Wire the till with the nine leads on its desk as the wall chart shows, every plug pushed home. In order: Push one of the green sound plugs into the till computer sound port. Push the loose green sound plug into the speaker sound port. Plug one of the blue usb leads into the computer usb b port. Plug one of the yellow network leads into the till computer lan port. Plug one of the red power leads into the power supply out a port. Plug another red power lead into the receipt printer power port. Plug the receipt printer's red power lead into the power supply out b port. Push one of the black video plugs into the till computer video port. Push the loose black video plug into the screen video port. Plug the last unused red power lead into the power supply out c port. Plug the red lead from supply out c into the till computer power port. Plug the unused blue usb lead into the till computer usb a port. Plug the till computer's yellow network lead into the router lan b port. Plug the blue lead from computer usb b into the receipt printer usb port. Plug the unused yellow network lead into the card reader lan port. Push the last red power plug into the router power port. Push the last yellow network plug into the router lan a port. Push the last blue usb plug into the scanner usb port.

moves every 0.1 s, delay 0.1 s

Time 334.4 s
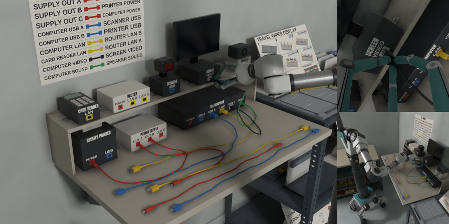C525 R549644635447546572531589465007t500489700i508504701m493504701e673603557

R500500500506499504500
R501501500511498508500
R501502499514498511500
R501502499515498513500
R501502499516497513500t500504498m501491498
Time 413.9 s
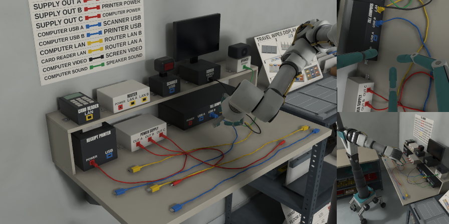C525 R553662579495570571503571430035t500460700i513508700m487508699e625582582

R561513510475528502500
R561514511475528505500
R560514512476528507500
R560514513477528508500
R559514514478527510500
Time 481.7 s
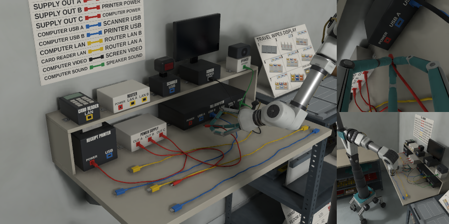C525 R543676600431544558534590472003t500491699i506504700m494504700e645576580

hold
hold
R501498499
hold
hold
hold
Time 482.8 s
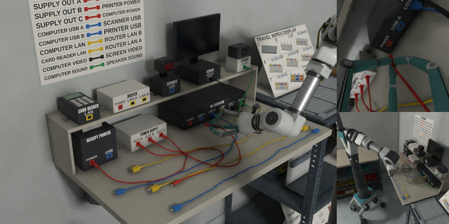C525 R540677602433536566526593475003t500491699i506504700m494504700e640580581

R481512510508511507500
R484512512506508505500
R486511511503505503500
R492507508
hold
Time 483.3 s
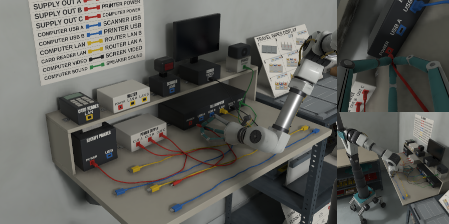C525 R533682608440523577515597482003t500491699i506504700m494504700e626594579

hold
hold
R497497504500500499500
R494495509499500499500
R493495510
R494497507
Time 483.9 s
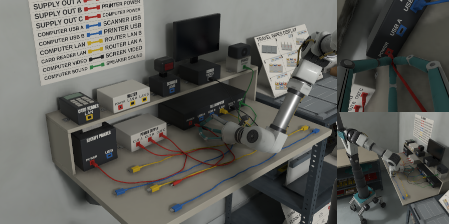C525 R532683610440524577515597482003t500491699i506504700m494504700e625595579

R496498503
hold
hold
hold
R503497495497500497500
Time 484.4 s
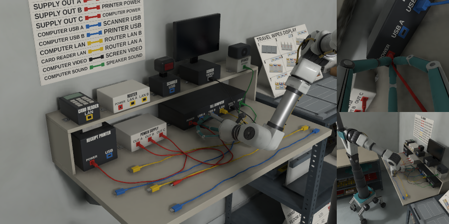C525 R530682612440524577515597481003t500491699i506504700m494504700e625594579

R505496490493499493500
R508494485488499490500
R509493482485498488500
R509493482485498488500
R508494483486498489500
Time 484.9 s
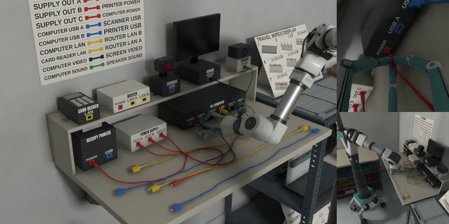C525 R532682608443540572525592470003t500491699i506504700m494504700e630588580

R506498487489499491500
R504500491492499494500
R503504494494499495500
R503506496495499496500
R503507497496499496500
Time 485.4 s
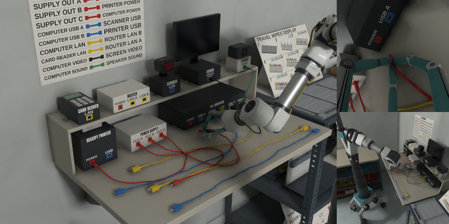C525 R535684602448559562538581455003t500491699i506504700m494504700e635581581

R502507497496500497500
hold
R501502498499500499500
Rt500500501i499499499m501499499
Rt500501502i498499499m502499500
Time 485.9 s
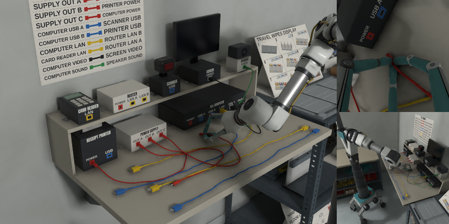C525 R536686601450563560541578452003t500491699i506504700m494504700e635581581

R500499499t500503501i497498498m503498499
Rt500504501i496497498m505497499
Rt500504499i494496497m506496497
Rt500504498i493495497m507495497
hold
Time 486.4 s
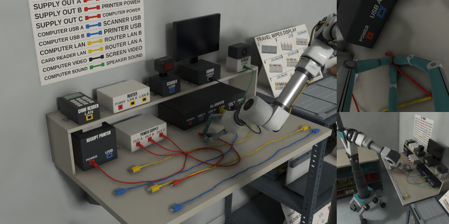C525 R536687601450563560541578452004t500491701i507504700m493504700e635581581

hold
hold
Rt500495499i506503500m494503500
Ri505503499m495503499
Rt500496499
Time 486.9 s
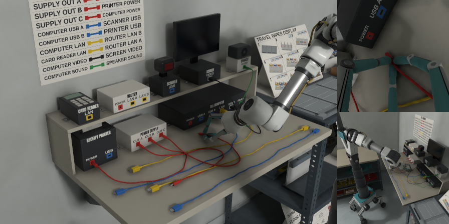C525 R536687601450563560541578452008t500489699i509504699m491504700e635581581

R500498499t500493500i504503500m496503500
Rt500492501i502502501
Rt500491501
Rt500491500m500500501
Rt500492500m501500500
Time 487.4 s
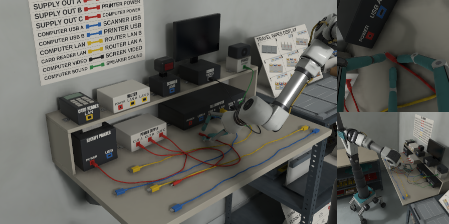C525 R536687602450563559541578452025t500475700i513508700m486508700e635581582

Rt500492500m501500500
Rt500491500
Rt500491500
Rt500491500
Rt500492500
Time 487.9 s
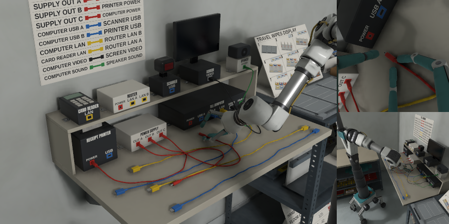C525 R536687602450563560541578452033t500462700i513508700m487508700e635581582

hold
hold
hold
R501499498
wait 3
R500495500496499495500
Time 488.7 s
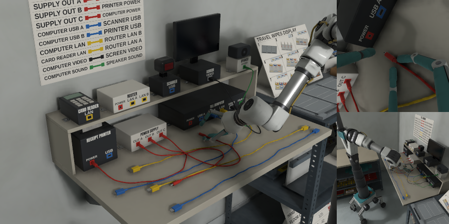C525 R536687601450563560541578452037t500456700i513508700m487508700e635581582

R499491501490498490500
R498487503484496484500
R498486502480495481500
R497488504478494479500
R496492505478494478500e483483505
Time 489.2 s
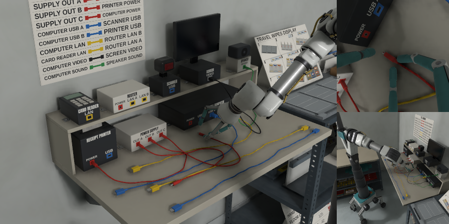C525 R536685602462582543557558441037t500456700i513508700m487508700e638573582

R495495505477494477500e473489505
R495497505478495478500e463493505
R496498503480495480500
R497498501484496484500
R498497499489497489500
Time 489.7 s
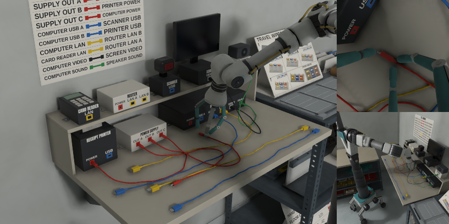C525 R536685603486598514573520435037t500456700i513508700m487508700e627570584

hold
hold
hold
hold
R501502499500500499500
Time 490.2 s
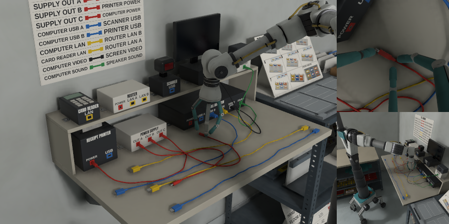C525 R536684603495600504576507435037t500456700i513508700m487508700e621570584

R502504498499501499500
R502506498
R501506499
R501505499
R501505499
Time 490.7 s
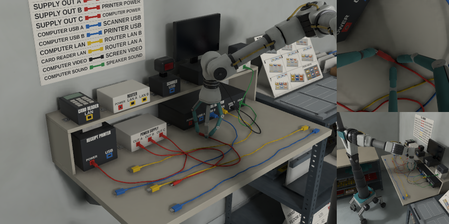C525 R536687603496600503575505435037t500456700i513508700m487508700e620571584

hold
hold
Rt500500499m499500500
Ri500499500
Rm498499500
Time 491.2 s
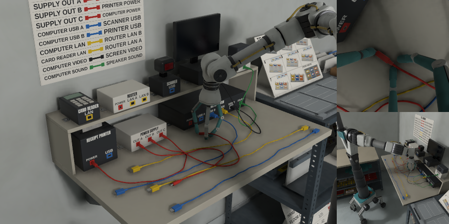C525 R536688603496600504575506435038t500455699i513508700m487508700e619571584

hold
Rt500500501i501499500
Ri491494500m509495500
Rt500501502i486491500m515493500
Rt500502502i486492500m515494500
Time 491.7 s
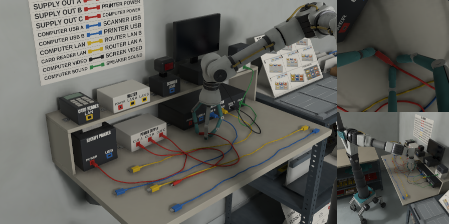C525 R536688603496600503575505435036t500455700i512506699m487506700e619571584

Rt500502501i489494499m513495499
Rt500502499i496500498m505499498
Rt500502497i501503498m500502498
Rt500500496i502504498m498503498
Rt500498497i502504499m497503499
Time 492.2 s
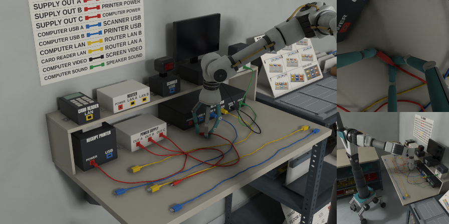C525 R536688603496600503575506435023t500457699i506501700m495502700e619571584

Rt500497499m497503500
R501499498t500499502i503505501m495504501
Ri504505501m495504501
Ri504506502m494504502
Ri504504502m496503502
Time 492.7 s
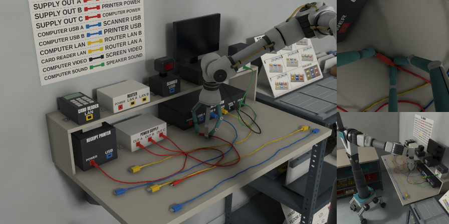C525 R536688603496600503575505435030t500455699i508505699m492505699e619571584

Ri503501502m498501502
R501500498501500501500i502498502m501499502
R502500498503500503500i500495501m503497501
R503500498507500507500i499493500m504495500
R504500498511500511500i497492498m505494498
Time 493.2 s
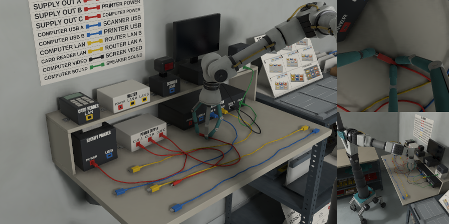C525 R536688602495600505575507435032t500455699i509506701m491506701e620571584

R505499496513500515500i496495497m504496497
R505498495514500517500i496501498m501500498
R505496494515500518500i495507498m499505499
R504496493515499519500i497508498m499508499
R505498493515499519500i498509499m500508499
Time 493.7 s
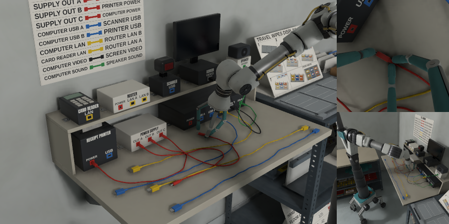C525 R536687603475594524571534438028t500455699i507502699m492503699e633572583

R505499494515499518500i502502501m500502501
R504499494515499518500i502498502m500497501
R503499495515499518500i502496502m500495501
R503500495515499518500
R503500495515499518500i500498500
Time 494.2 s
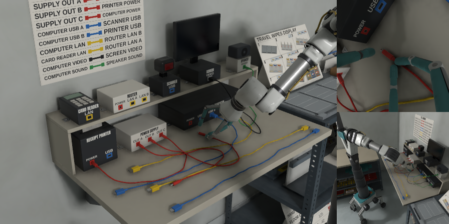C525 R537686603452576543558565450030t500455699i507506700m492506699e641574582

R503500495515499519500
R503500495515499519500
R502500495514499517500e487518499
R501499496509500512500
hold
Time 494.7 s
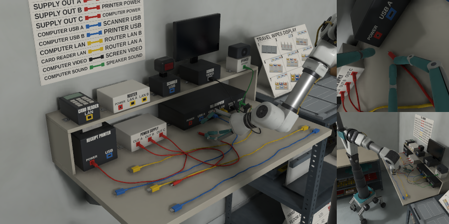C525 R537685602434547558536588470029t500455699i507504700m492504700e638582581

hold
hold
Rt500502501i504502500m496502500
Ri506504500m494503500
Rt500502500m495503500
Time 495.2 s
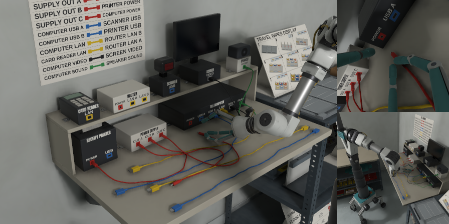C525 R537685602432544559533590471031t500456700i509505700m490505700e637583581

Ri503502500
hold
hold
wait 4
R500497500496499494500
R498495502492499489500
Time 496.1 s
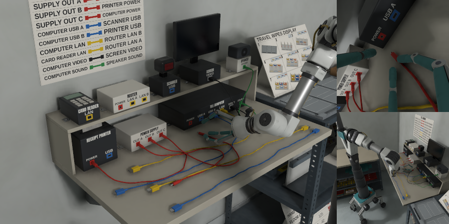C525 R537685602433544559534590471036t500458699i513508700m487508700e637583581

R497491504486499482500
R496490504483499478500
R495489504481499477500
R494491503482498479500
R495493503482498479500
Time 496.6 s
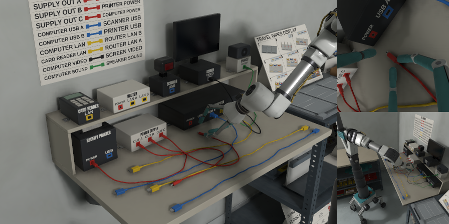C525 R536684604449573545557568454036t500458699i513508700m487508700e642574581

R495495503482498479500
R495497504482499478500
R495499503482499477500
R495500503482499476500
R495499501482498478500
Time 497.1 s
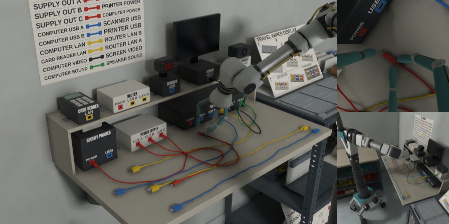C525 R535684605475594521574533442036t500458699i513508700m487508700e636571583

R496499500485499482500
R498498499490499487500
R500498498495500493500
R501498498498500497500
hold
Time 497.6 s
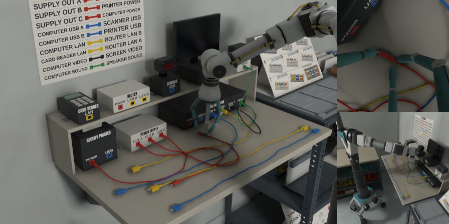C525 R535685605495600504579506439036t500458699i513508700m487508700e620571584

R501499499
hold
hold
R502501498e498498500
R502503498
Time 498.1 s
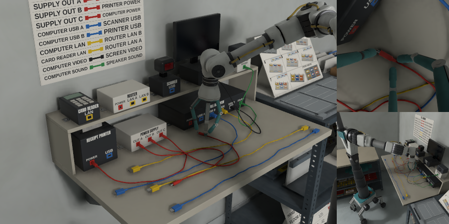C525 R535685605496600503579506439036t500458699i513508700m487508700e620571584

R502505498
R501505498
R501505498
R501504498
hold
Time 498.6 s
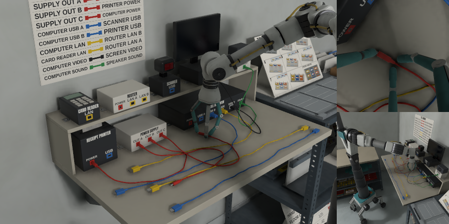C525 R535687605496600503579506439036t500458699i513508700m487508700e619571584

Rt500500501
hold
Rt500501501
hold
Rt500502499i492495500m508495500
Rt500503499
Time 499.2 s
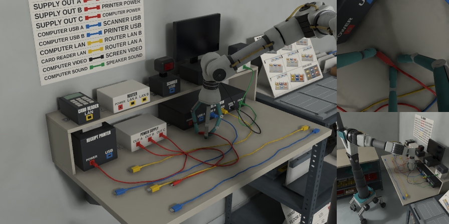C525 R536688605495600504579506439036t500457700i513508700m487508700e619571584

Rt500503498
Rm502499500
Rt500499499m501500500
R500499499t500497501i498500500m502500500
Rt500495502
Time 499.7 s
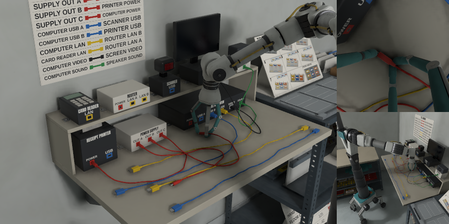C525 R536688605496600504579506439024t500458698i506503700m494503700e619571584

Rt500497502i498500499m502500499
Rt500501500
Rm501501499
Ri501500500m499500500
hold
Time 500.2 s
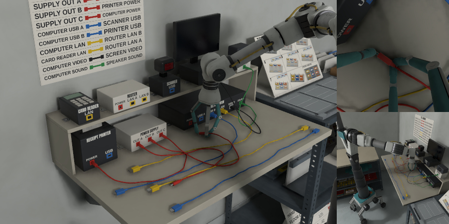C525 R536688605496600503579506439023t500457699i504503699m496503699e618571584

hold
R502498498503500503500m499500501
R503498498506500507500i501500501
R505497497510500512500
R506497496512500516500
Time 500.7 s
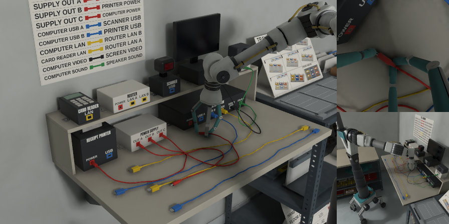C525 R536688605489599510579515440025t500457699i506503700m494503700e624571584

R505497495513500518500
R504497494513500519500
R504497494514499519500
R505498494514499519500
R505498494514499519500
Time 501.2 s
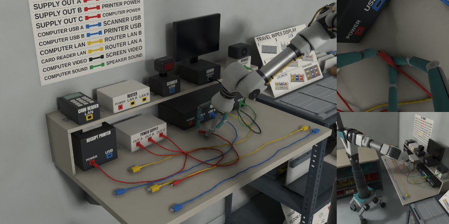C525 R536687605466590528571544445025t500457699i506503700m494503700e636571583

R504499494513499519500
R504499494513499519500
R504500495514499519500
R504500496514499519500
R503500495514499519500
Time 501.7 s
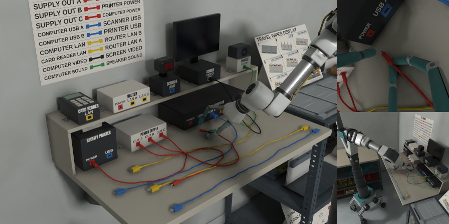C525 R537686605442567546554574460025t500457699i506503700m494503700e643575581

R502500495514499519500
R501500495513499518500
R500499496509499513500
R500498497
R500497498501500503500
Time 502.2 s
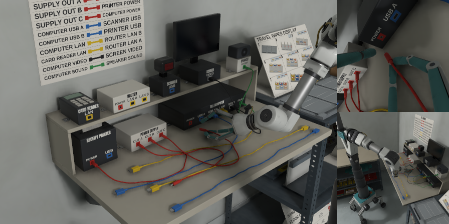C525 R536685604429545555536589473025t500457699i506503700m494503700e640581581

hold
hold
R501498498504500505500
R502498497508500509500e490513499
R504498496510500512500
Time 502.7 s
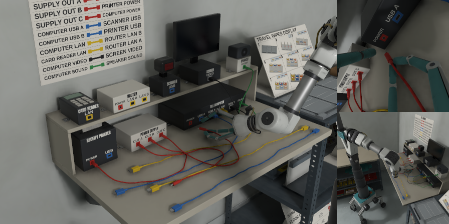C525 R537684604428540556532591476025t500457699i506503700m494503700e640582580

R503497497510500513500
R502498497507500509500
hold
R501498498
hold
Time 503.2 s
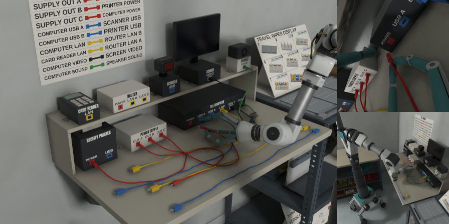C525 R537683604423524559520597486025t500457699i506503700m494503700e636589579

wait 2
Rt500508501
Rt500505502
Rt500506502
Rt500507501
Rt500509500
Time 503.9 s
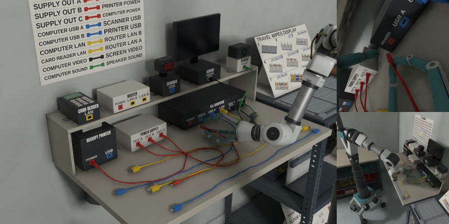C525 R537683604423524559520597486021t500464701i506503700m494503700e636589579

Rt500510499
Rt500510499
Rt500509499
Rt500508500
Rt500508499
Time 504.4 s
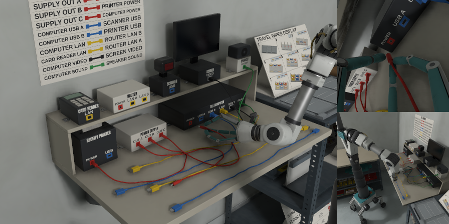C525 R537683604423524559520597486010t500480700i506503700m494503700e636589579

Rt500508499
hold
Rt500507499i499499499m501499499
Rt500508499i498498498
Rt500508499i497496497m502497498
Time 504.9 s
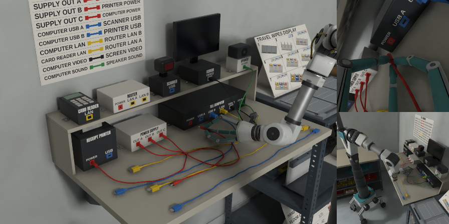C525 R537683604423524559520597486006t500488700i507505700m494504700e636589579

Rt500509498i496494497m502496498
Rt500510497i495492497m503494497
Rt500509497i495491498m503494498
Rt500509496i496491499m504493499
hold
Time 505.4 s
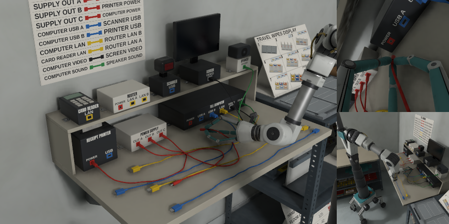C525 R537683604423524559520597486003t500491700i506504699m494503699e636589579

hold
hold
hold
Rt500495502i498504500m501504500
Ri498504499
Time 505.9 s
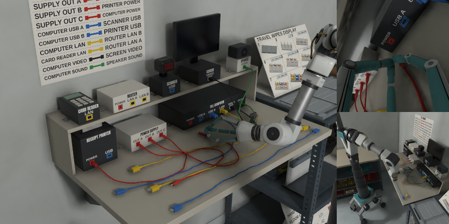C525 R537683604423524559520597486000t500496698i508499700m493500700e636589579

hold
hold
R501497498
R502491498
R504483496
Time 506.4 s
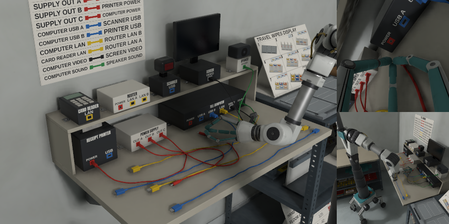C525 R537683604423524559520597486002t500492699i506503699m494503700e636589579

R509478492
R514478489
R515483488500500501500
R513488489
R508493493
